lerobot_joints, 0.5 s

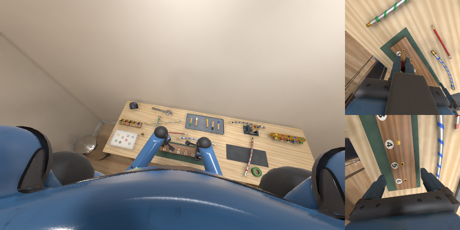R joints -14 -21 110 0 -89 111, 294 -163 54, 0 -1 -100, 99 -12 0, 94. L joints -29 -12 111 0 -99 65, 326 81 103, 1 0 -100, 58 -81 0, 13. Torso joints 830. Base. Camera 97 4 920, 50 3 -86, 7 -100 0
{"right_j1.pos": -14.2, "right_j2.pos": -21.0, "right_j3.pos": 109.6, "right_j4.pos": -0.4, "right_j5.pos": -88.8, "right_j6.pos": 111.2, "right_grip.pos": 100, "left_j1.pos": -28.8, "left_j2.pos": -12.3, "left_j3.pos": 111.4, "left_j4.pos": -0.1, "left_j5.pos": -98.8, "left_j6.pos": 64.6, "left_grip.pos": 14, "t1.pos": 830.3, "forward.pos": 0.0, "left.pos": 0.0, "turn_left.pos": 0.0}

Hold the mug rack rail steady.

{"right_j1.pos": -14.0, "right_j2.pos": -21.0, "right_j3.pos": 108.1, "right_j4.pos": -0.4, "right_j5.pos": -87.2, "right_j6.pos": 110.9, "right_grip.pos": 100, "left_j1.pos": -28.8, "left_j2.pos": -12.5, "left_j3.pos": 110.4, "left_j4.pos": -0.1, "left_j5.pos": -97.6, "left_j6.pos": 64.8, "left_grip.pos": 8, "t1.pos": 830.3, "forward.pos": 0.1, "left.pos": 0.1, "turn_left.pos": 0.0}
